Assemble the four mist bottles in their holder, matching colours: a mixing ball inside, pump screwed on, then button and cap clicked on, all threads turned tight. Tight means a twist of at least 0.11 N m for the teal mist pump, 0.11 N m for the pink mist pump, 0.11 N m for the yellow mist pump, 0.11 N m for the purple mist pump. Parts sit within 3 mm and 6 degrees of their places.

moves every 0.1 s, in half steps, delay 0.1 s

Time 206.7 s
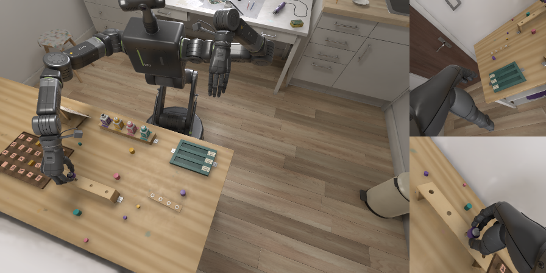C557 R370694331499600500500500400023t515525625i524563626m506563626r490540566l478539559e350645432 L515640406500600500518500598096t515512623i521394624m504394625r487393622l472396602e572642459

R502410526500482500500m500493498r500500497e487466515
R503428565500454500500t502514497i499495499m500493498r500500497l501501497e440472542
R507454605500424500500t501515496i499494498m500492497r500500497e407492559
R509478628501406499500t501515496i499493498m499491496r500500497l501500498e401516567
R512488631501402499500t501517495i498491498m499490496r500500497l500500498e421524556
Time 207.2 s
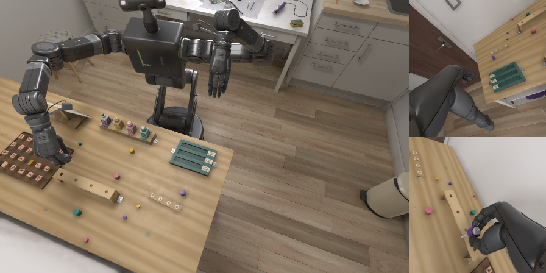C557 R372677345499600500537500407019t516529624i524564625m507562626r490540562l479540556e340638439 L514641406500600500518500598096t515512623i521394624m504394625r487393622l472396602e572642459

R515494628501402499500t501519494i498491497m499489495r500500497l500500498
R516494629501400499500t501520494l500500498
R515496631501400499500i499491497r500501497l500501498
R515496631501402499500m500490496l500501498e472520526
R513496629501402499500e479512522
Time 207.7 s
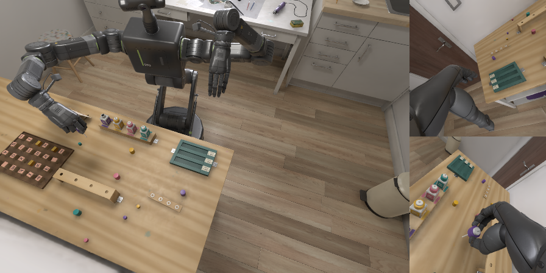C557 R375675374499600499591500458019t516529624i523563625m506561625r490540559l479540553e325644451 L514640406500600500518500598096t515512623i521394624m504394625r487393622l472396602e572642459

R513496629503402500500e485510516
R513502626503404500500r500501499l500501499e490514510
R514512618503410500500e493512507
R509524590503432500500e493516507
R506532557503458500500r499502499
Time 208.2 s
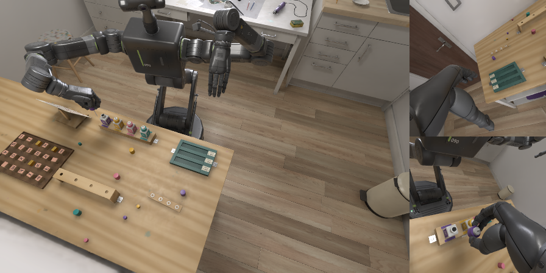C557 R379676404500600499593501537019t516529624i524563625m506561625r490542556l478542551e321647456 L514640406500600500518500598096t515512623i521394624m504394625r487393622l472396602e572642459

R503526527503482500500
hold
hold
hold
R500504503501500499500
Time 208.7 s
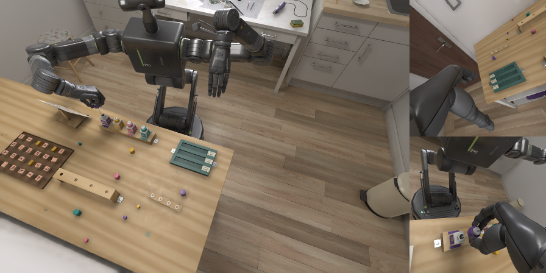C557 R380680412500600500584500554019t516529624i524563625m506561625r490543556l478542551e320650457 L514640406500600500518500598096t515512623i521394624m504394625r487393622l472396602e572642459

R501512501502500496500
R500530500
R500544500
R499550501
R500548503
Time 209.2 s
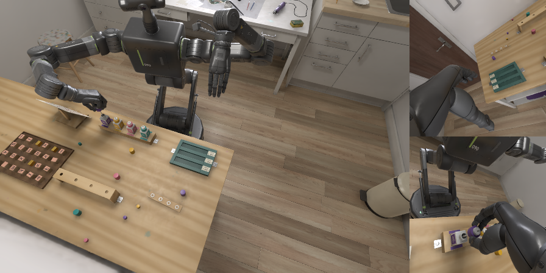C557 R380686411502600501584498554019t516529624i524563625m506561625r489543556l478542551e319653457 L514640406500600500518500598096t515512623i521394624m504394625r487393622l472396602e572642459

R500542503
R500534503e499508501
R499520501
hold
hold
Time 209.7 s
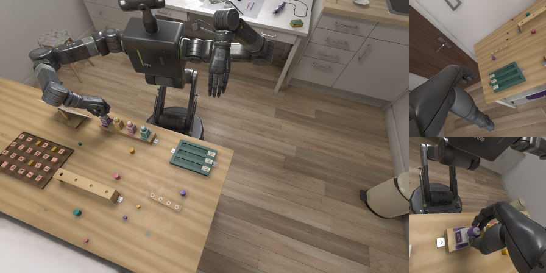C557 R380696411501600501584498554019t516529624i524563625m506561625r489543556l478542551e319656457 L514640406500600500518500598096t515512623i521394624m504394625r487393622l472396602e572642459

hold
R500500503
R498504504
R498508504
R500512503
R499512501
R499510501
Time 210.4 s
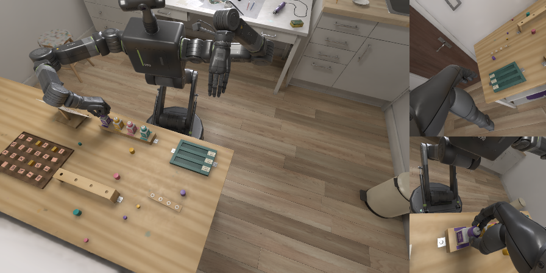C557 R380698412502600501584498554019t516529624i524563625m506561625r489543556l478542551e318657458 L514640406500600500518500598096t515512623i521394624m504394625r487393622l472396602e572642459

hold
hold
R499502501500528500500
R499502501500560500500
R497502503500590500500e457496575
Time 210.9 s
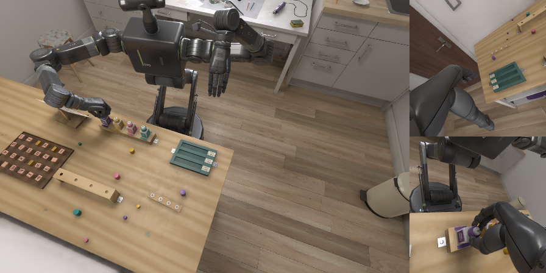C557 R380699411502600501587498549019t515529624i524563625m506561625r489543556l478542551e318658459 L514640406500600500518500598096t515512623i521394624m504394625r487393622l472396602e572642459

R497502503500604500500
R497502503500612500500
R499500501499612499500
R499500501499606499500e478484567
R499500501499598499500
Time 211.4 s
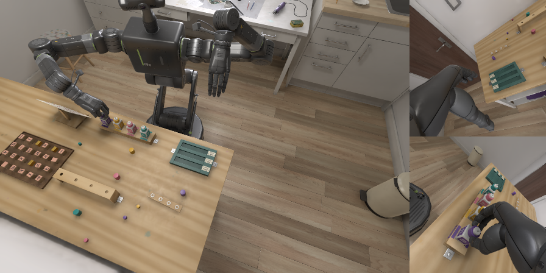C557 R380699412501600499594499466019t515529624i524563625m506561625r489543556l478542551e308656478 L514640406500600500518500598096t515512623i521394624m504394625r487393622l472396602e572642459

R499500501499592499500
R500502500499592499500
R501502501500592500500
R501500501500594500500
R500500500500600500500
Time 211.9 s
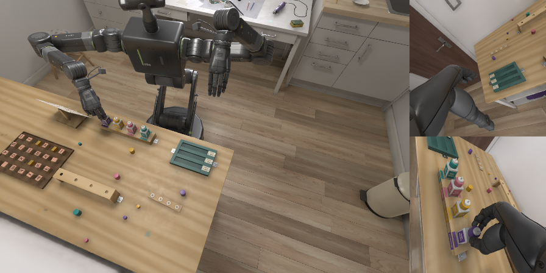C557 R380699412500600498541498409019t515529624i524563625m506561625r489543556l478542551e307654483 L514640406500600500518500598096t515512623i521394624m504394625r487393622l472396602e572642459

R500502500500606500500
R500500500500610500500
R500500500501612501500e571476380
R503502500501614501500e582448386
R501502501501612501500e589418407
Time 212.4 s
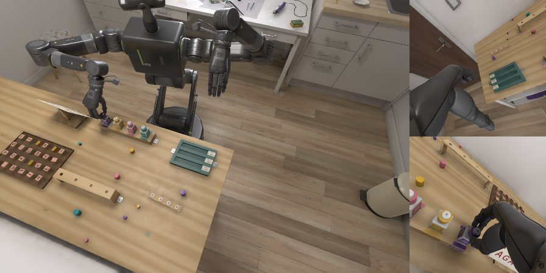C557 R380699412500600498453498412019t514529624i524563625m506561625r489543556l478542551e317651461 L514640406500600500518500598096t515512623i521394624m504394625r487393622l472396602e572642459

R501500501501612501500e593400427
R499500501504614502500e598396447
R499502501504614502500e595400464
R499500501501606501500e589412478
R499500501500596500500t504519494m500489495e575430487
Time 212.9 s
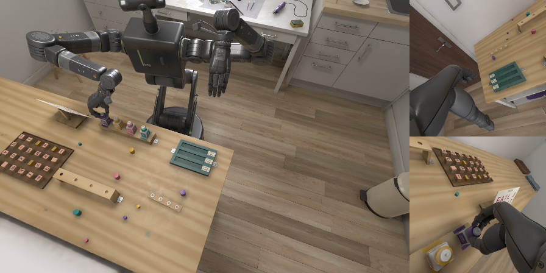C557 R380699412498600500401498488019t514529624i524563625m506562625r489543556l478542551e339628445 L515641406500600500518500598096t515512623i521394624m504394625r487393622l472396602e572642459

R499500501501564499500
R500500500501530499500
hold
hold
R500500503
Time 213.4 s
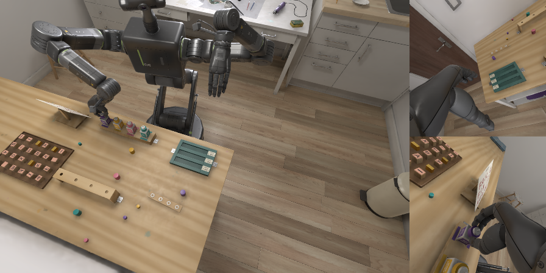C557 R380699412498600501406498534019t515529624i524563625m506561625r489543556l478542551e348619443 L514640406500600500518500598096t515512623i521394624m504394625r487393622l472396602e572642459

Rt501512497i499495499m500493498
R500500503500496500500t500502500i500499500m500499500
R499500501500490500500t500499500i500501500m500501500
R500500503500482500500t500499500i500501500m500501500
R501500501501466499500t500499500i500502500m500502500e497490508
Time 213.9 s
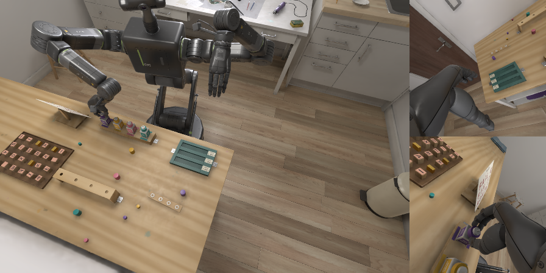C557 R380699412498600501405497531021t515527625i524564625m506562626r489543556l478542551e348619443 L515640406500600500518500598096t515512623i521394624m504394625r487393622l472396602e572642459

R500500503500442500500t500498500i500503500m500503500
R499498501500418500500t500495500i500506500m500508500r500498502l500499502
R497498503501400501500t500497500r500499504l500499503e462490535
R497498503501390501500i500502500m500504500r500498507l501498505
R498498504501386501500l501499503e431500561
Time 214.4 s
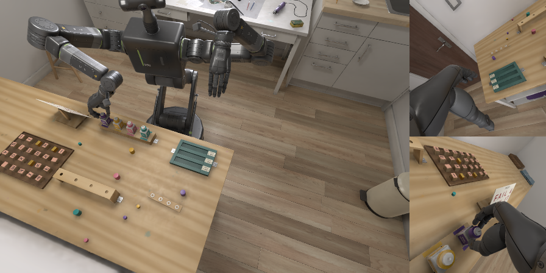C557 R380699412497600500401498486031t515523625i524569625m506568625r490542557l478541552e343617448 L515640406500600500518500598096t515512623i521394624m504394625r487393622l472396602e572642459

R500498503500386500500r500500504l501498503
R500498503500386500500r500500502l501499503
R499498501500386500500r500500502e397566595
R497498500501390501500r500500502
R494498500501396501500l500500501
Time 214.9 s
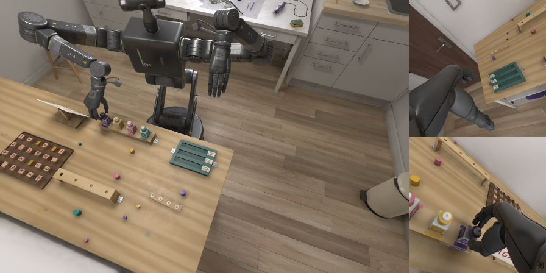C557 R380699412497600499456498410033t515523625i524570625m506571625r490541564l479539558e322623467 L514640406500600500518500598096t515512623i521394624m504394625r487393622l472396602e572642459

R496498498501406499500r500499501l500500501
R497498500501416499500e469530558
R499500499501422499500
R499498499501424499500e487530518
R499498499500426500500e486544505
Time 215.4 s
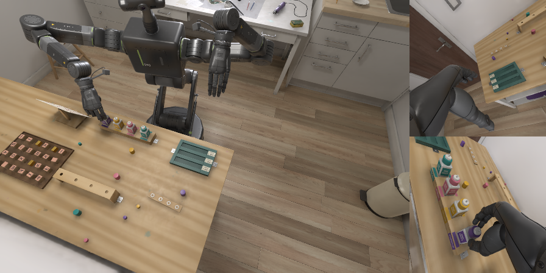C557 R380699412498600498543499410033t515523625i524570625m506571625r490540566l478539559e311634483 L514640406500600500518500598096t515512623i521394624m504394625r487393622l472396602e572642459

R499498499500424500500e488558490
R497500500500416500500e493562474
R499500501501410499500e503558459 Le499500499
R500500500503400500500
R503498500503392500500
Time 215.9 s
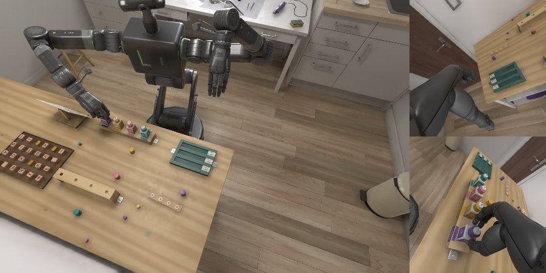C557 R380699412499600499591500458033t515523625i524570625m506571625r490540566l478539559e309647480 L514640406500600500518500598096t515512623i521394624m504394625r487393622l472396602e572642459

R503498500501392499500
R501498501501402499500
R499498501500432500500e532498443
R500498503500464500500
hold
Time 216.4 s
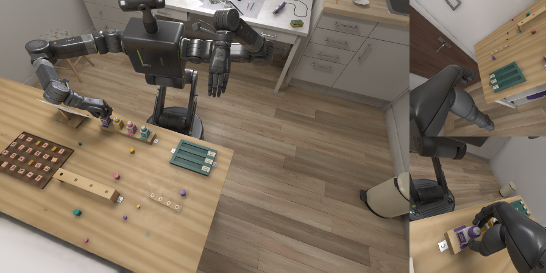C557 R380699412501600500593499537033t515523625i524570625m506571625r490540566l478539559e316650462 L514640406500600500518500598096t515512623i521394624m504394625r487393622l472396602e572642459

hold
hold
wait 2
R499500501
R497500500
hold
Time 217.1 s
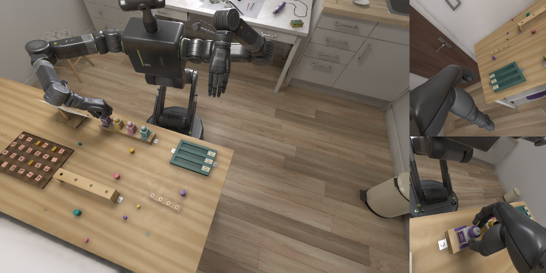C557 R380699412500600500591500541033t515523625i524570625m506571625r490540566l478539559e317650461 L514640406500600500518500598096t515512623i521394624m504394625r487393622l472396602e572642459

hold
hold
R501498504499492501500t500504500i500497500m500496500
R501498504499486501500t500506500i500495500m500495500
R501500504500488500500t500506500m500495500
Rt500505500i499495500m500495500
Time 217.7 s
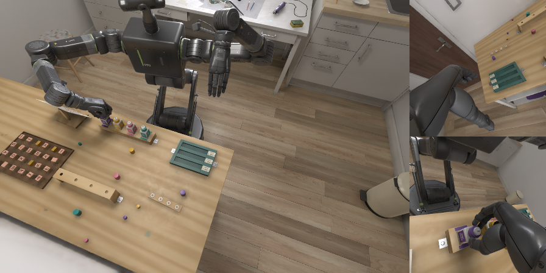C557 R380699412500600500589500547025t515527625i524566625m506567626r490540566l478539559e317650460 L514640406500600500518500598096t515512623i521394624m504394625r487393622l472396602e572642459

Rt500500499i499498500m500495500
Ri500501500m500497500
R499498501500506500500t500509498i500497499m500497498
R499498501500518500500t501517496i499494498m500495497r500500497l501500498
R499498501500544500500t501513497i499495499m500497498
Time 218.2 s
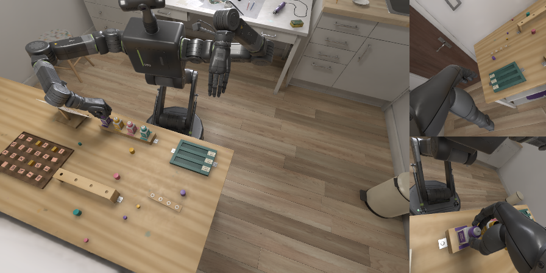C557 R380700412500600500589500545021t515528624i524565625m506563625r490540566l479539559e317650460 L514640406500600500518500598096t515512623i521394624m504394625r487393622l472396602e572642459

R499498501499572501500t501513497i499494499m500494498r500500497l501501497e470496555
R497498503499596501500i499493498r500500497
R500498503499608499500t502513497l501500498e466488581
R500498503499606499500m499493497r500500497l500500498
R500498503499598499500t502515496m499493497l500500498e482478557
